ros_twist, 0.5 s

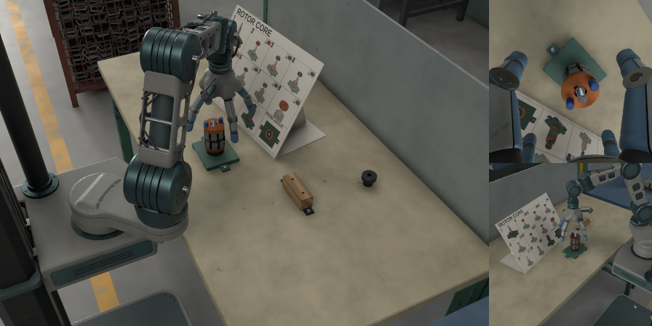R 436 171 128, -1 4 -100, -1 100 4, 158, tips 0 -89 159, 93 0 157, 0 88 160, -94 0 157. Base. Camera -5 -918 1024, 32 67 -67, 90 -43 0

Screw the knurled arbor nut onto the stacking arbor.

twist: {linear: {x: 0.015, y: -0.015, z: 0.048}, angular: {x: -0.01, y: -0.02, z: 0.02}}
gripper: {position: 0.141}
thumb: {thumb_x: 0.000, thumb_y: 0.026, thumb_z: 0.001}
index: {index_x: -0.028, index_y: 0.000, index_z: 0.001}
middle: {middle_x: 0.000, middle_y: -0.030, middle_z: 0.001}
ring: {ring_x: 0.025, ring_y: 0.000, ring_z: 0.000}
cmd_vel: {linear: {x: 0.000, y: 0.000}, angular: {z: 0.000}}
